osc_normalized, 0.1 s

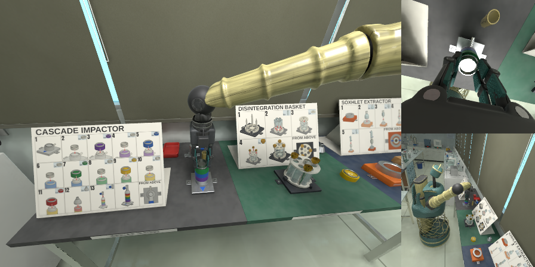R 527 61 125, 0 0 -100, 22 -98 0, 37. Base. Camera 139 12 472, 85 12 -51, 14 -99 0

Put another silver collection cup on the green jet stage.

[0.000, -0.005, -0.002, 0.000, 0.000, 0.000, -0.04, 0.000, 0.000, 0.000]
